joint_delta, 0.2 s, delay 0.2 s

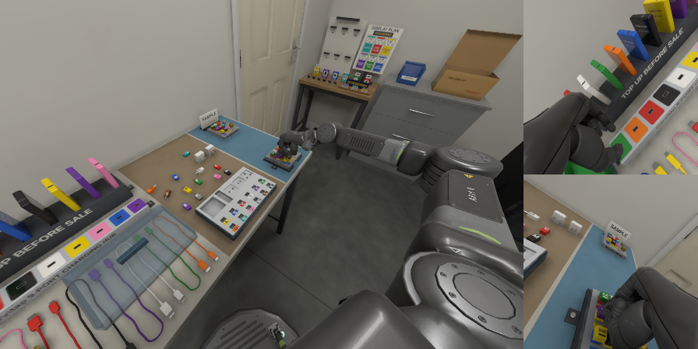R joints 81 74 -85 87 106 -28 -19, 573 -405 50, 22 17 -96, 91 32 27, 0, tips 21 44 80, 18 45 124, 6 44 74, -10 41 66, -22 39 60. L joints 124 107 -107 127 70 -71 33, 362 462 124, 0 0 -100, -98 -20 0, 10, tips 15 -29 124, 16 -64 125, 6 -43 74, -10 -40 66, -21 -39 60. Torso joints 220. Base. Head -29 40. Camera 120 -40 508, 60 -37 -72, -47 -88 5

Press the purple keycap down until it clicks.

R475490500484517516474500t500501500i499502500m500500500r500500500l500500500 L500496499498499500503501t500500500i500500500m500500500r500500500l500500500 B500500500
